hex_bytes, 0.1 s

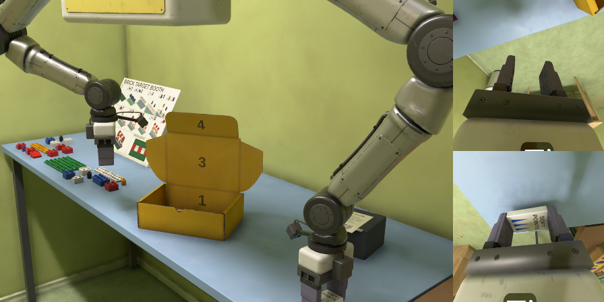R 183 516 841, 0 100 0, 78 0 63, 59. L -319 392 1316, -1 100 0, 20 0 -98, 44. Base. Camera 556, 0 27 96, 100 -1 0

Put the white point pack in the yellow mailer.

83B8087058007FD7E36C4800800800800800800893800800800
